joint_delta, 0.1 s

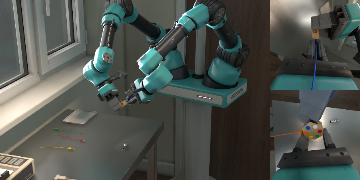R joints -12 55 75 26 49 -125, 712 -7 897, -1 64 -77, 87 38 31, 45. L joints -8 49 80 38 52 146, 686 44 930, 0 -76 -65, -30 -62 72, 8. Camera 2128 1088 1611, -77 -55 -34, -57 82 -2

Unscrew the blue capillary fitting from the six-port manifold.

R500500500499500502490 L497498501500497677492
